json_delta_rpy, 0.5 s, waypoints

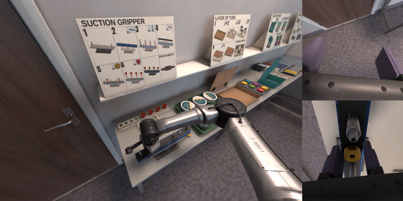R 446 -118 99, 0 0 -100, 96 27 0, 37. L 294 456 370, 62 -4 -79, -34 -91 -22, 94. Base. Head -24 42. Camera 237 -34 637, 68 -30 -67, -41 -91 0

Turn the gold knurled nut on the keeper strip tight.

{"right": {"position": {"x": -0.3, "y": -0.2, "z": -0.5}, "rotation": {"roll": -0.3, "pitch": -0.1, "yaw": 68.6}}, "left": {"position": {"x": 0.1, "y": 0.1, "z": -0.2}}, "base": {"forward": 0.0, "left": -0.2, "turn_left": 0.0}, "head": {"pan": 0.1, "tilt": 0.0}}
